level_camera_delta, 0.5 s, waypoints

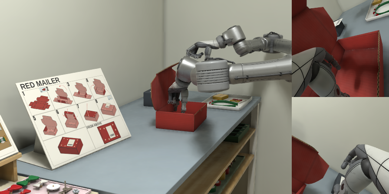R 231 258 1984, -45 89 -5, -86 -41 30, 27, tips 15 21 122, 17 81 123, 7 47 80, -11 44 71. L 144 432 1751, 1 100 2, 35 1 -94, 44, tips 12 -11 135, 17 -95 136, 7 -47 80, -11 -43 71. Camera 1259, 0 21 98, 100 0 0

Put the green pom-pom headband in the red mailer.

R561538565509485449499t500500500i500500500m500500499r500500500 L485421432512465483514t498511499i500494499m500500500r500500500
